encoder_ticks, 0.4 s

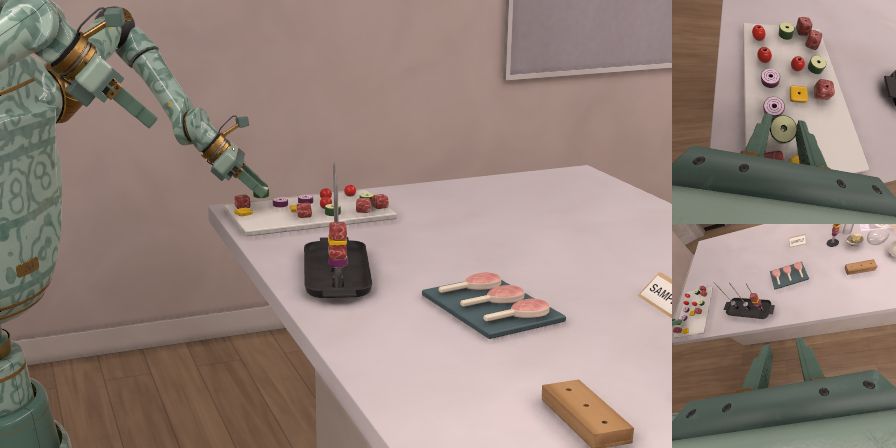R joints 113 46 -72 103 -107 86 -10, 524 -124 391, 48 52 -70, 74 -68 1, 34. L joints 47 116 -86 125 14 -32 -67, 325 584 60, 64 32 -70, 44 -90 0, 34. Torso joints 347. Base. Camera 1446 -1416 734, -40 86 -32, 91 42 -1
3332,2573,1233,3218,828,3026,1929,34,2584,3370,1073,3474,2207,1680,1289,34,347,0,0,2048

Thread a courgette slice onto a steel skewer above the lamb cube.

3334,2573,1234,3216,829,3028,1928,34,2464,3392,1345,3571,2487,1550,1213,33,346,0,0,2048
